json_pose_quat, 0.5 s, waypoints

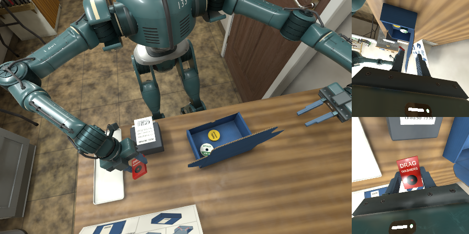R 518 -257 927, 25 29 -92, -13 95 27, 50. L 579 313 1005, 0 -86 -51, 100 0 0, 31. Base. Camera 691 -132 1544, -44 9 -90, 32 94 -6
{"right": {"position": [0.518, -0.257, 0.927], "rotation": [0.133, -0.045, 0.980, 0.143], "gripper": 0.050}, "left": {"position": [0.579, 0.313, 1.005], "rotation": [0.347, 0.615, 0.615, -0.350], "gripper": 0.031}, "base": [0.000, 0.000, 0.000]}

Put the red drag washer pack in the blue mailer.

{"right": {"position": [0.511, -0.124, 0.938], "rotation": [0.160, 0.230, 0.907, 0.314], "gripper": 0.040}, "left": {"position": [0.579, 0.313, 1.006]}}
